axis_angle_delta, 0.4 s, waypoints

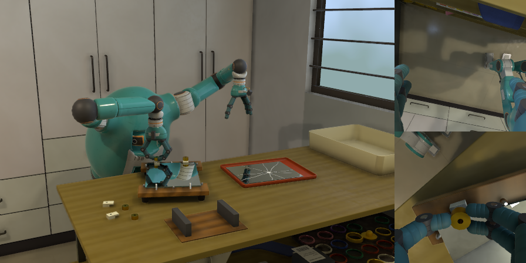R 360 -87 63, 1 1 -100, 74 68 1, 16, tips 0 -18 129, 12 14 130, -12 15 130. L 269 450 171, -1 0 -100, 0 -100 0, 126, tips 0 75 145, 12 -74 147, -12 -74 147. Base. Camera 1829 -1001 640, -77 59 -26, 61 79 0

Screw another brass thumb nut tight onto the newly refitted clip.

right position: -0.1 0.0 -0.2; rotation: 0.00 0.00 -1.00 51.8; gripper: 0.1; thumb: 0.0 0.8 -0.4; index: 0.0 -0.7 -0.3; middle: 0.0 -0.7 -0.3
left position: 0.0 0.0 0.0
base: 0.0 0.0 0.0
